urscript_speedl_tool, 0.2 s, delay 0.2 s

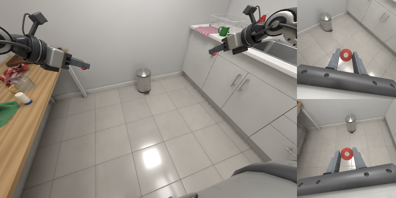R 304 213 507, -34 65 68, 89 0 45, 33. L -250 214 385, 42 65 64, 83 0 -55, 33. Base. Camera 577, 0 73 69, 100 0 0

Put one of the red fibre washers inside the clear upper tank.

speedl(in_tool([0.000, 0.000, 0.000, 0.00, 0.00, 0.00]), a=5) # right
rq_move(203) # right
speedl(in_tool([0.000, 0.000, 0.000, 0.00, 0.00, 0.00]), a=5) # left
rq_move(255) # left
set_base([-0.211, 0.001, -0.12])
